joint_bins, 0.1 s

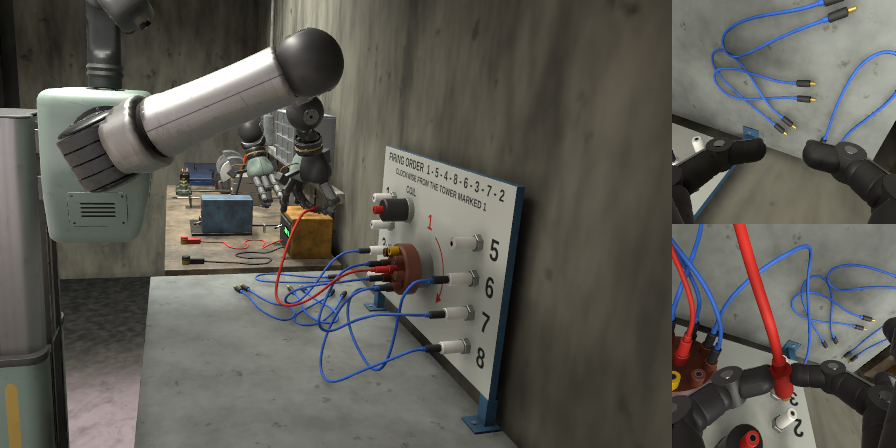R joints 117 23 -96 115 -70 12 62, 482 18 331, 21 25 -95, -58 81 9, 8, tips 0 -15 127, 23 79 144, 0 10 130, -23 79 145. L joints 90 90 -79 112 -81 18 27, 443 427 254, 20 -34 -92, 1 94 -35, 24, tips 0 22 129, 23 -102 129, 0 -20 130, -23 -101 131. Torso joints 819. Base. Camera 175 -1183 602, 28 93 -23, 96 -27 6

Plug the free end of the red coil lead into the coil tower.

127 124 130 121 127 121 149 0 128 128 128 128 128 128 128 128 128 128 128 128 128 128 128 128 128 128 128 49 128 128 128 128 128 128 128 128 128 128 128 128 128 128 128 128
